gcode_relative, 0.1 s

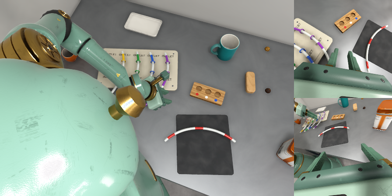R 352 -235 988, 29 78 -55, 91 -41 -9, 110. L 332 234 945, 55 -10 -83, -21 -98 -3, 30. Base. Camera 123 -71 1823, 15 36 -92, 88 -47 -4

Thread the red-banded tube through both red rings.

T2 G91 G1 X6.9 Y-13.5 Z0.1 A0.0 B0.2 C-4.1 S30.3
